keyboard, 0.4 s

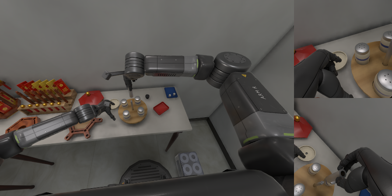R -93 405 406, 0 100 0, -36 0 93, 14, tips 16 32 125, 24 62 126, 7 61 125, -10 42 56, -22 41 51. L -215 583 367, 38 92 9, 22 1 -97, 71, tips 15 13 123, 15 -103 124, 6 -44 75, -10 -40 66, -22 -39 60. Base. Head -6 50. Camera 654, 0 78 63, 100 0 0

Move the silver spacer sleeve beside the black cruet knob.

R> d20 f23 w72 x13 L> d3 f6 s7 q2 l2
